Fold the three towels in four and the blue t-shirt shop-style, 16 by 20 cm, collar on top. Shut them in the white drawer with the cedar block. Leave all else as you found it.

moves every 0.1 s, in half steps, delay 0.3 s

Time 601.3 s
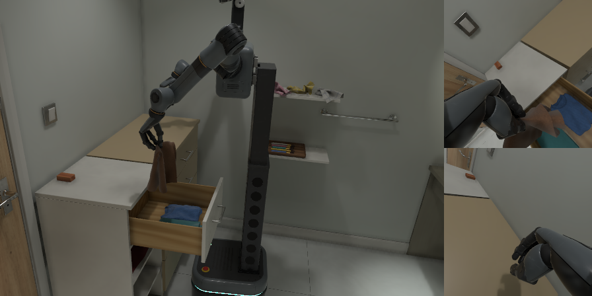C522 R418641790500600500404500473008t517535623i525559624m506559624r486559620e511542820 L438642593534594492590465475004t512472624i523454623m506450626r487452621e509529575

L527514479494496479500
L527516479494496479500
L525518479494498477500
L525518479494498477500
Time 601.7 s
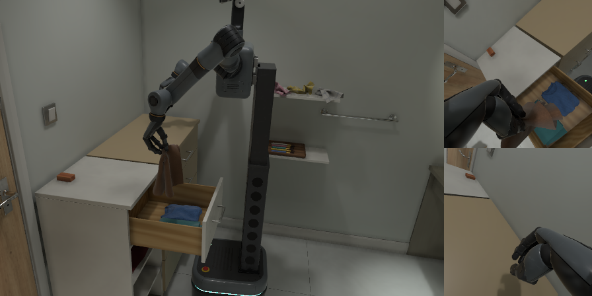C522 R418641790500600500404500473008t517535623i525559624m506559624r486559620e511542820 L445644588549587489584450480004t512472624i523454623m506450626r487452621e507530574

L527520481494496477500
L529518482496496478500
L529516480496498480500
L535512481494498479500
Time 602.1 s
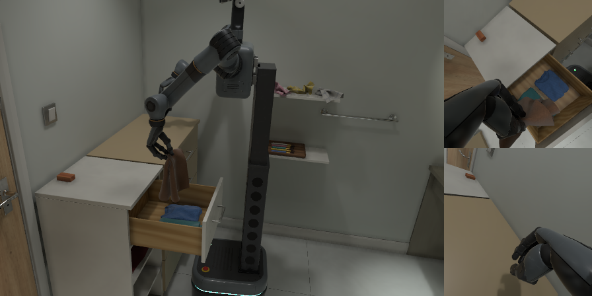C522 R418641790500600500404500473008t517535623i525559624m506559624r486559620e511542820 L451648583562577487575436484004t512472624i523454623m506450625r487452621e503534572

L541506483496498480500
L546496485498498487500
L553486485498500493500
L561480485498500493500
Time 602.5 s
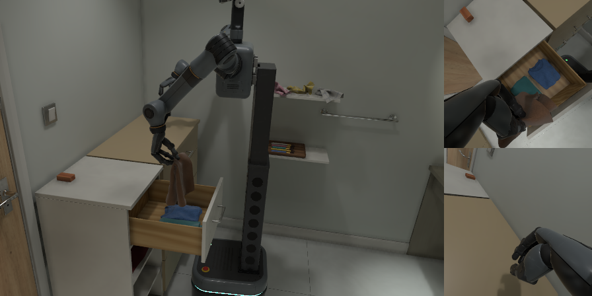C522 R418641790500600500404500473008t517535623i525559624m506559624r486559620e511542820 L457651579573567487566426487003t513472624i523455623m506450625r487452621e500537571

L567480485498500493500
L567486485499500496500
L562492488499500496500
L538498493
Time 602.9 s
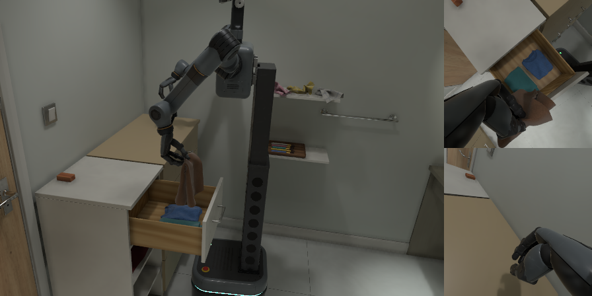C522 R418641790500600500404500473008t517535623i525559624m506559624r486559620e511542820 L470649576579560486559420489003t513472624i523455623m506451625r487452621e504533573

hold
R498500499
L498500499
hold
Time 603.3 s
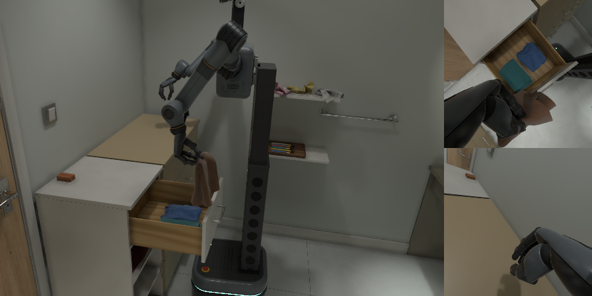C522 R418641790500600500404500473008t517535623i525559624m506559624r486559620e511542820 L482646573581558486557418490003t513473624i523455623m506451625r487452621e509526576

hold
L533500495
L564502488e525478514
L573504487
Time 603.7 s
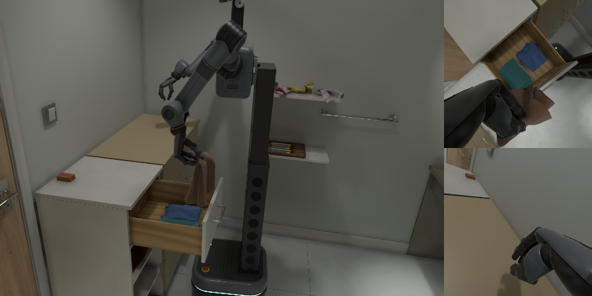C522 R418641790500600500404500473008t517535623i525559624m506559624r486559620e511542820 L482647573581557486556418490003t513473624i523455623m506451625r487452621e509526576

L568506490
L560508489
L549512490
L542530494
